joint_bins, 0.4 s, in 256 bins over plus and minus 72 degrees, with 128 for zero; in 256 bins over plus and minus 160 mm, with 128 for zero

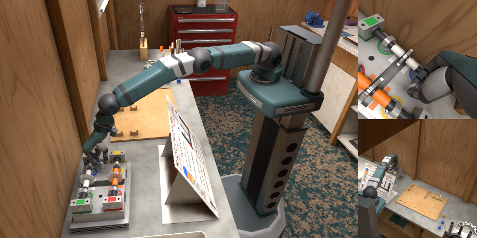R joints -10 78 34 45 17, 793 149 131, -25 14 -96, 96 -7 -26, 1, tips 14 36 124, 16 59 125, 7 45 64. Torso joints 759. Base. Camera 736 914 846, -25 -78 -58, -96 29 2

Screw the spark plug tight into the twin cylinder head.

130 128 128 141 214 0 128 124 130 127 132 130 128 129 127 128 128 128 128
